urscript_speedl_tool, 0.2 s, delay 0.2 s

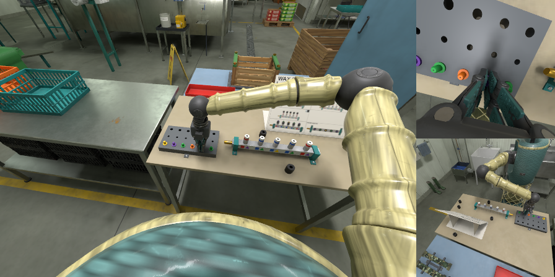R -33 597 493, -1 100 0, 99 1 -15, 6. Base. Camera 620, 0 74 67, 100 0 0

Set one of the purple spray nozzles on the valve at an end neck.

speedl(in_tool([0.018, 0.130, -0.141, 0.00, 0.00, 0.00]), a=5)
rq_move(254)
set_base([0.000, 0.000, 0.00])
